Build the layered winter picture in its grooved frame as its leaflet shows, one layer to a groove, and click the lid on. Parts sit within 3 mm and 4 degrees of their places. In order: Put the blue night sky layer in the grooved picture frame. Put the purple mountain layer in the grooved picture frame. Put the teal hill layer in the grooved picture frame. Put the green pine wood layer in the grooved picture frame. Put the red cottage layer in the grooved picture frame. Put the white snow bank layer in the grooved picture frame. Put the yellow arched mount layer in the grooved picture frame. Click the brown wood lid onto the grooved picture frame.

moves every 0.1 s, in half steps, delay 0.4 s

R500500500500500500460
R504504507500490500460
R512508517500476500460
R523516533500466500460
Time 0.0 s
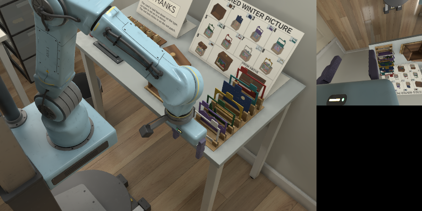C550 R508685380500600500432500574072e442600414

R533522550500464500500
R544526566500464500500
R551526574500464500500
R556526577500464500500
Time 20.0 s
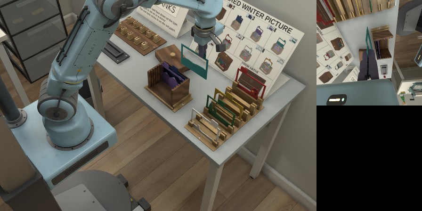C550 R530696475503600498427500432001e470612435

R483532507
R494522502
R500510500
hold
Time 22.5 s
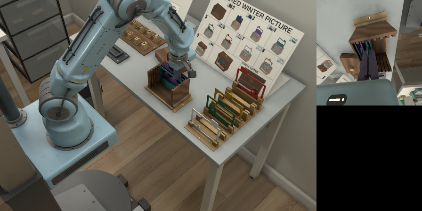C550 R513730481500600500427500432002e477617442

R499484498
R501468496
R515464482
R532466469
R552464452
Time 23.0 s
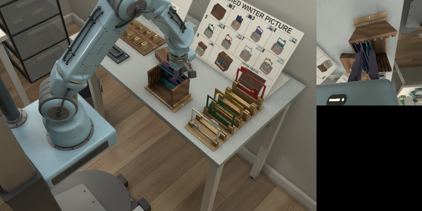C550 R513730481500600500427500432015e477617442

R567462439
R576466430500502500500
R580476428
R579492426
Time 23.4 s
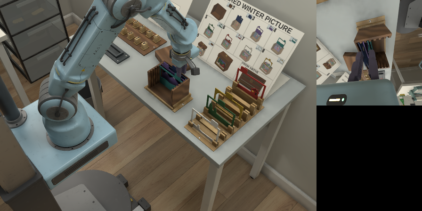C550 R516723477500600500427500432015e474615437

R578508427
R571528433
R561542443
R540546462
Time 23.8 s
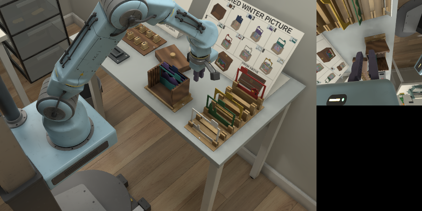C550 R532716463500600500426500432015e477616429

R521542481
R511532496
R510524505
R506512506
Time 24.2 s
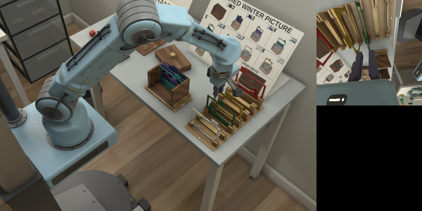C550 R547721448500600500426500433015e486624422

hold
R500500500
hold
R500500500500500500485
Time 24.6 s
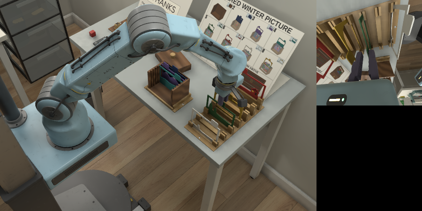C550 R551729447500600500426500432015e491629421

R500500500
hold
hold
hold
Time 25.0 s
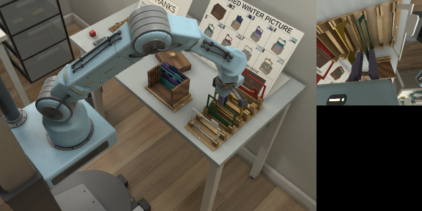C550 R551729447500600500426500433015e491629421

hold
hold
hold
R500486500
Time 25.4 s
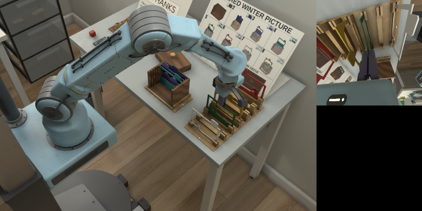C550 R551729447500600500426500433001e491629421

R499470503
R494458508
R485454518
R471448534
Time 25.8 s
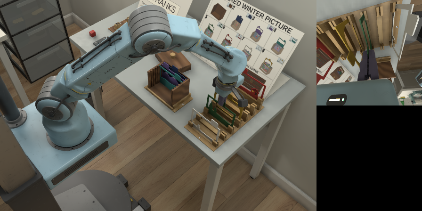C550 R551728447500600500426500433001e491628421

R459442549
R450438554
R444438556498500501500
R438440555497500499500
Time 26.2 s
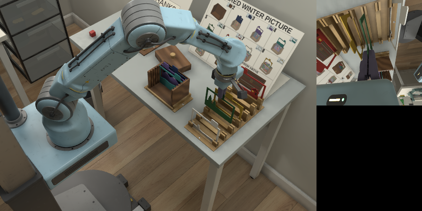C550 R548718451500600500426500433001e485623423

R436446556
R432452555497500499500
R427460555497500499500
R421470557
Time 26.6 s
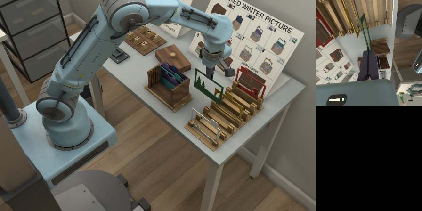C550 R536705463501600499426500432001e473613429

R419484555497498499500
R425504553
R432518549497500499500
R452528534
